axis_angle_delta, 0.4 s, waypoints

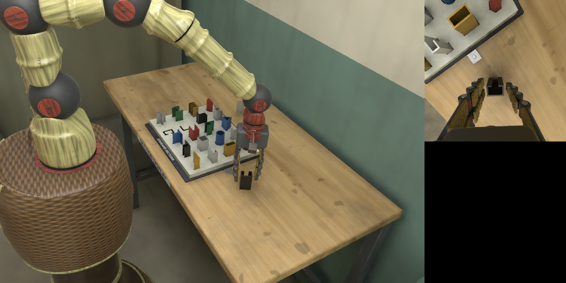R 543 -160 60, -1 0 -100, 91 -41 -1, 49. Base. Camera 70 -939 876, 32 72 -61, 93 -37 4

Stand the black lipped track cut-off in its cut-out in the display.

position: -0.1 0.0 -0.4; rotation: -0.48 -0.87 0.06 0.4; gripper: 0.7
base: 0.0 0.0 0.0
